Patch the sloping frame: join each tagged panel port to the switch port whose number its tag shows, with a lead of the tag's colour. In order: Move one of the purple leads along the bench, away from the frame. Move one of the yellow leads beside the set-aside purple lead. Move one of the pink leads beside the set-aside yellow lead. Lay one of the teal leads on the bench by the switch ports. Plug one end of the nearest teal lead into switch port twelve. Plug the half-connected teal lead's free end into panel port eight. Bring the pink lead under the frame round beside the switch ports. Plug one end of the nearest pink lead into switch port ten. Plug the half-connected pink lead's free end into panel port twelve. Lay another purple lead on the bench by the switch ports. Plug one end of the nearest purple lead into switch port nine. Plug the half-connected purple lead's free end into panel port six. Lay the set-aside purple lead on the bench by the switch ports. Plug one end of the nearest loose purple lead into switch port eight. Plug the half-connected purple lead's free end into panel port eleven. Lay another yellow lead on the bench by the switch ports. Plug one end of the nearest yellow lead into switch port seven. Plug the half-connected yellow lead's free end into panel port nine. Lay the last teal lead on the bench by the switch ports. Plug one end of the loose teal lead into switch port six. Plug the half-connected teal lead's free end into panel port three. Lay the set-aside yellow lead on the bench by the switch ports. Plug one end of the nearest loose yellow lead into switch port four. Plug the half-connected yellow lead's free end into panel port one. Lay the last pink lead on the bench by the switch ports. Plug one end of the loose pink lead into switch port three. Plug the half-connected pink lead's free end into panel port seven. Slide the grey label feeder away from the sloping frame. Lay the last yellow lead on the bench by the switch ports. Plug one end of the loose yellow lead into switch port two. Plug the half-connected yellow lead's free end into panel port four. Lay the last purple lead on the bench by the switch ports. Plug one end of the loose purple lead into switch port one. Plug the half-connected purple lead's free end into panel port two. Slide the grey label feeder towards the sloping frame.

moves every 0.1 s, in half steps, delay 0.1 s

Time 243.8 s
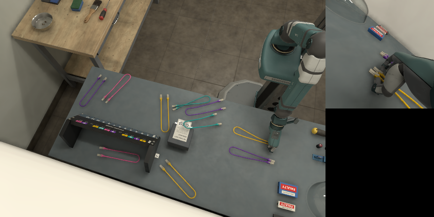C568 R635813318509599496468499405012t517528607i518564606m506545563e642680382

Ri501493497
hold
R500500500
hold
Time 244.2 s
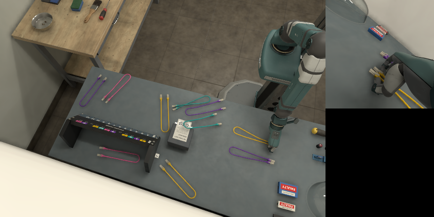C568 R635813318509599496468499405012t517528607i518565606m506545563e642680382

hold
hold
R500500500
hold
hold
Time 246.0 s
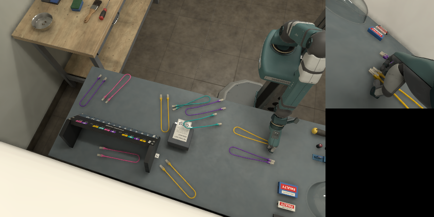C568 R635812318509599496467499405021t516521606i517572607m506543573e642680382

R500440500
R504442498
R506454499500498500500
R504474498
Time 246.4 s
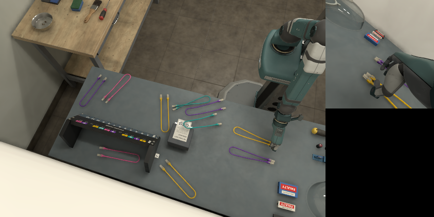C568 R635801318509599496467499405021t516521606i517572607m506543574e644672389

R502490499
hold
hold
hold
B505500500
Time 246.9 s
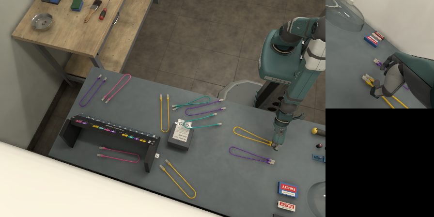C568 R635799318509599496468499405021t516521606i517572607m506543574e644670391

B515500501
B528500502
B541500502
B551500503
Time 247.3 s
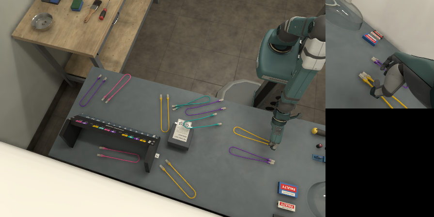C568 R630799320509600496468499405021t516521606i517572607m506543574e639670393

B559500503
B564500504
B567500504
B567500504
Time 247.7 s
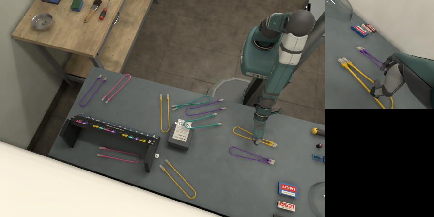C568 R609799327509600496469499405021t516521606i517572607m506543574e617670400

B564500504
B559500503
B551500503
B541500502
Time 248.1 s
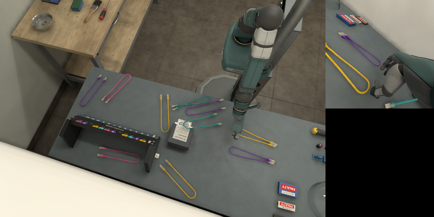C568 R584799335509599496470499405021t516521606i517572607m506543574e592670408

B529500502
B516500501
hold
hold
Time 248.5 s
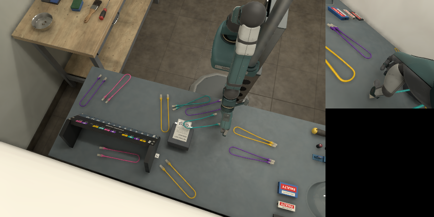C568 R572799338509599496470499405021t516521606i517572607m506543574e580670411

hold
hold
hold
hold
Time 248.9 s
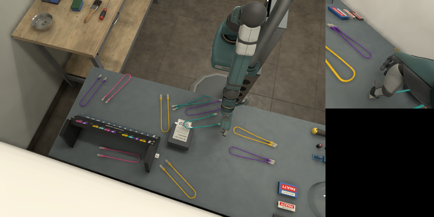C568 R572799338509599496470499405021t516521606i517572607m506543574e580670411

hold
R500482500t499492504i499509504
R500460500
R501434502i499507503
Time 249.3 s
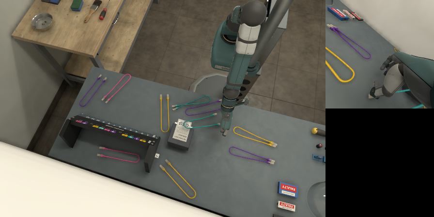C568 R572796338509599496470499405027t516518608i516576610m506543574e580670412

R495414503500502500500
R474402510499510498500t500499500
R446406521497520495500
R411444537494532492500
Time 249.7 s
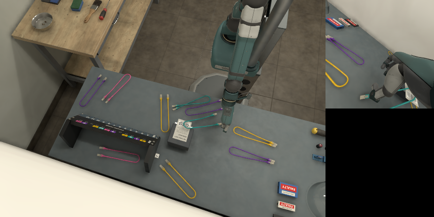C568 R570781339510599495468499405033t515513610i516580611m506543574e581661424

R385484547493542490500
R371508550493548490500
R367514551491548491500
R365516557489548492500
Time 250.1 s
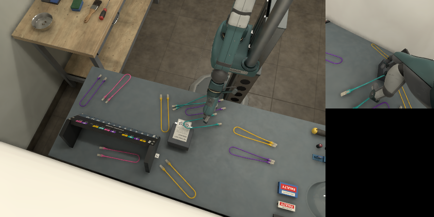C568 R547775348515598486439498420033t516513610i516580611m506543574e577658433

R364516558489548492500
R365516557489548492500
R365516557489548492500
R366516559488546493500
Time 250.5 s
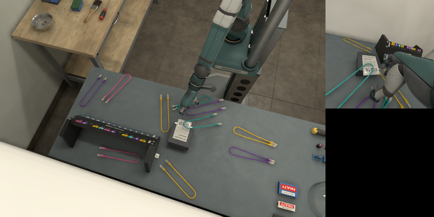C568 R520777358514595474416497445033t516513610i516580611m506543574e568659434

R366516559487544495500
R366516559487542495500
R365516557487542495500
R368518558487542495500
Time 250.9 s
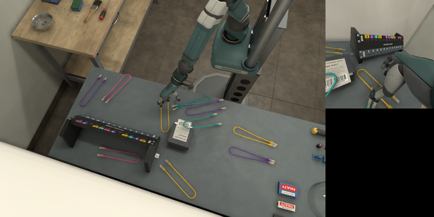C568 R494780368509592461403499474033t516513610i516580611m506543574e557663435

R369518560485540496500
R369518560486538498500
R368516558486536498500
R370518557486536498500
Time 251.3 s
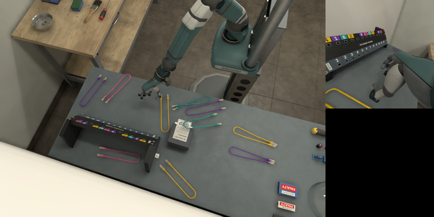C568 R467783378500587451400501502033t516513610i516580611m506543574e544669436

R370518557484534499500
R371518559484534499500
R371516559484532499500
R371516559485530501500
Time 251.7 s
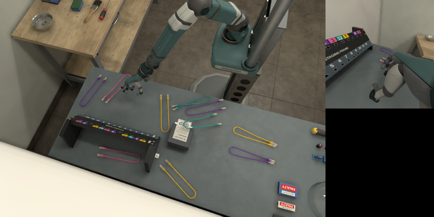C568 R441786388489581443403505525033t516513610i516580611m506543574e532679438

R372520556485528501500
R377530553485528501500
R391544549486524502500
R428564536490516502500
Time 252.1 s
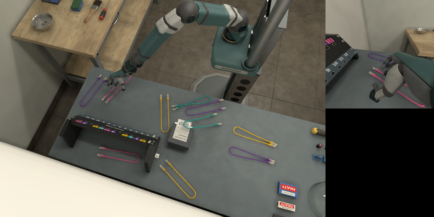C568 R418789396480576438409509541033t516513610i516580611m506543574e520692441

R467580520
R490572507
R497552504
R499526503
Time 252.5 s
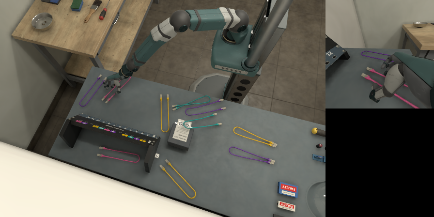C568 R408803400475573437412510547033t516513610i516580611m506543574e512707442

hold
hold
R501500502
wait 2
R489500490499500498500
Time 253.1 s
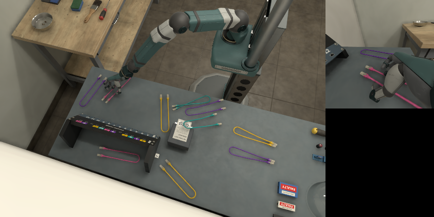C568 R408806401474573437412510547033t516513610i516580611m506543574e512709442

R476500478498500496500
R467500467497500495500
R464500466496500495500
R471508472496500497500
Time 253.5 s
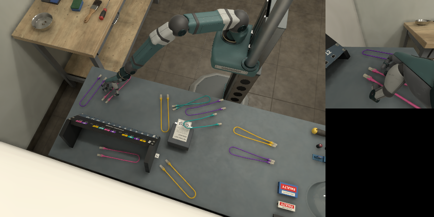C568 R404806397476573436412512547033t516513610i516580611m506543574e511714440

R480518481499500498500
R489522492499500498500
R495522498t500502498i500498498
R497516499t500502500i500498500
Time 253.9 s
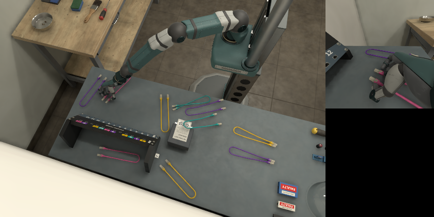C568 R400809392478573435413515547033t516513610i516580611m506543574e509723439

R499510498t501504497i501496497
R501508497t501504497i501496497
R501510497
Rt500504499i500496499
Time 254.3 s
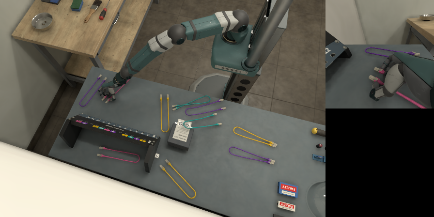C568 R399812392478573435413515547029t516516608i516577609m506543574e509725438

Rt500504500i500495500
R501504497i500498500
Rt500501500i499502500
Ri500498500
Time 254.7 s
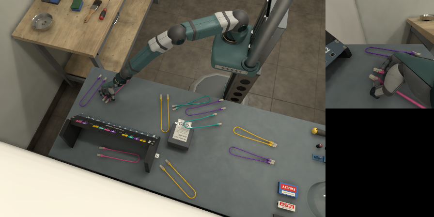C568 R399812392477573435413514547022t516521607i517572607m506543574e509726438

Rt500502499i500495499m500500498
Rt500506498i501492498m500500497
Rt500507498i501493498m500500497
Rt501506499i501494499m500500497
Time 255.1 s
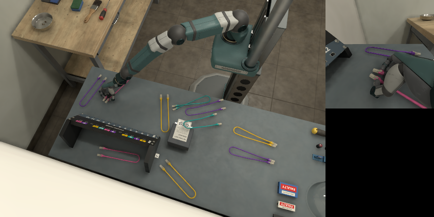C568 R399812392478573435413515547018t517523606i517569606m506543572e509726438

Rt501505500m500500497
Rt501504500i501496500m500500497
Rt500505499i500495499m500500497
Rt500505498i501494499m500500497
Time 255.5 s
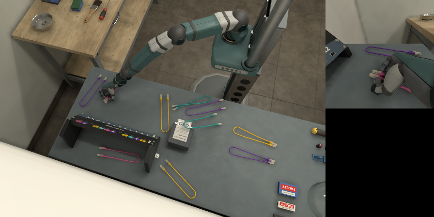C568 R399813392478573435413515547011t518528606i518565606m506543568e509726438

R499500498t500506498m500500497
Rt500506498i501493498m500500497
R499502498m500501498
hold
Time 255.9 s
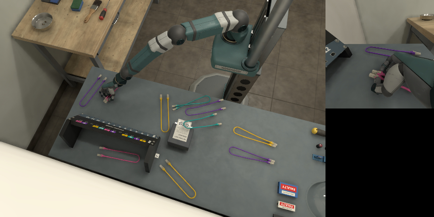C568 R399812391478573435413515547011t518528606i518565607m506543565e509726438

Rm500501499
Rm500501499
R499500498
R499488498
R500472500
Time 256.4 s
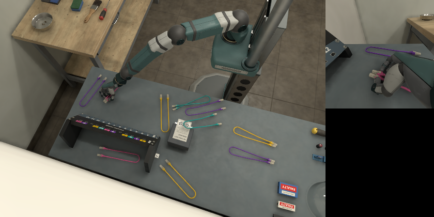C568 R399812391478573435413515547012t518528606i518565607m506545563e509726438

R503454505
R505444511
R508434523500502500500
R512426534500504500500
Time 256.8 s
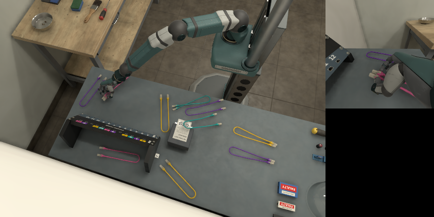C568 R399804392477573435413515547012t518528606i518565608m506545563e510719439

R512412541500506500500
R513402538
R512394530500504500500
R508388523
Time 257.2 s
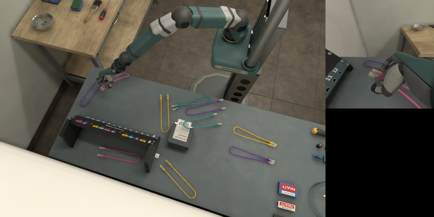C568 R402787400475572436414514550012t518528607i518565607m506545563e514702443

R505382515501502497500
R502382510
R501394506
R503408505500500500500
